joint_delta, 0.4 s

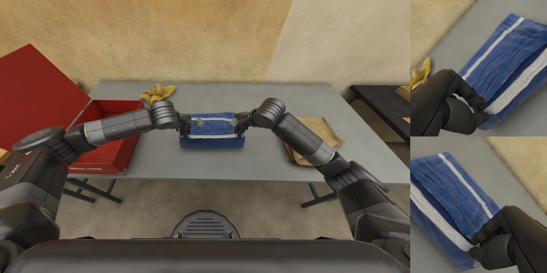R joints 44 39 -46 115 39 -85 36, 467 -148 115, -5 -2 -100, 95 29 -5, 0, tips 15 38 125, 21 51 126, 2 50 125, -13 47 122, -28 49 110. L joints 68 37 -77 114 42 -79 63, 460 84 115, -5 1 -100, -97 22 5, 0, tips 15 -35 125, 21 -49 125, 7 -51 126, -12 -47 122, -28 -49 109. Torso joints 316. Base. Head 0 52. Camera 80 0 600, 60 0 -80, 0 -100 0

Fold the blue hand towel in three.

R504498501496503498497500t506542476i497475487m503489494r500501500l500500500 L502499502495504501496499t505457476i497523488m498512494l500500500 B500500500 E500500
